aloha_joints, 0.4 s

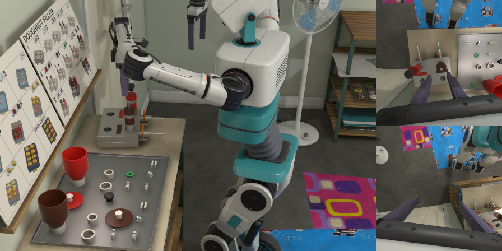R joints -13 130 24 109 -51 84 -150, 381 -336 297, 0 0 -100, 0 100 0, 128. L joints 109 21 -97 78 107 -93 80, 516 95 237, 1 0 -100, -41 91 -1, 48. Torso joints 355. Base. Camera -351 1618 1128, 31 -79 -52, -93 -37 1
[1.896, 0.369, -1.695, 1.362, 1.862, -1.621, 1.400, 0.38, -0.231, 2.268, 0.427, 1.900, -0.890, 1.463, -2.615, 1.00, 0.355, 0.000, 0.000, 0.000]

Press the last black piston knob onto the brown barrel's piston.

[1.869, 0.691, -1.724, 1.666, 1.803, -1.590, 1.378, 0.38, -0.231, 2.269, 0.427, 1.902, -0.892, 1.462, -2.613, 1.00, 0.356, 0.000, 0.000, 0.000]
